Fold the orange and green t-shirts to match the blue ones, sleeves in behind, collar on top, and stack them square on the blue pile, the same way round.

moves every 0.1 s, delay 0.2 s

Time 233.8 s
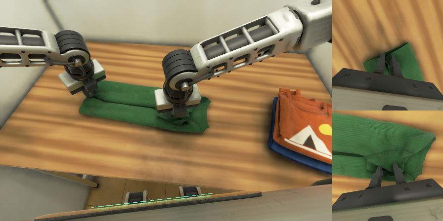C557 R509604313501599514598496517030e576525313 L436605335474595518572507569016e397524285 E494557

R490481503502501501500 L512485490500503500500
R485484514502502501500 L513489494502506500500
R482486522503502501500 L513492498503509500500
R487492516 L509496500502507500500
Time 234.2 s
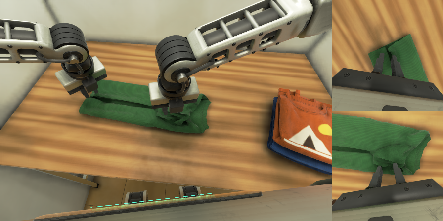C557 R505596314501599517599497515030e573521313 L441598331475595521576506565021e396521285 E494557

R495497506 L504499500501503500503
hold
hold
hold
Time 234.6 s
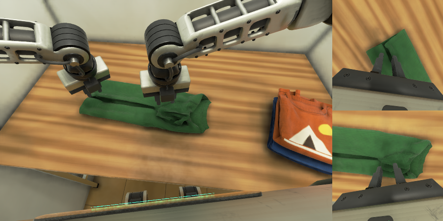C557 R502594318500598518599497514030e571520314 L443597331477594524580504560024e397520285 E494557

hold
R514502505499505501497
R528504510497510501492
R535508514496513501500
R535512515496514502496e531504490
R529517514497513502500
